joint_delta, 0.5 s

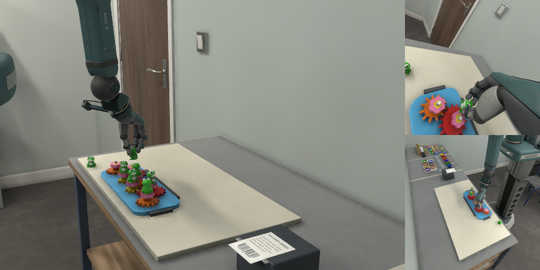R joints -38 59 115 -32 0, 445 319 104, 1 1 -100, 79 61 1, 15, tips 15 30 124, 23 61 125, 6 58 125. Torso joints 857. Base. Camera 212 -945 503, 32 91 -27, 94 -34 0

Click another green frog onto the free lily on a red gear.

R512496526483498486t499507499i499495499m500497499
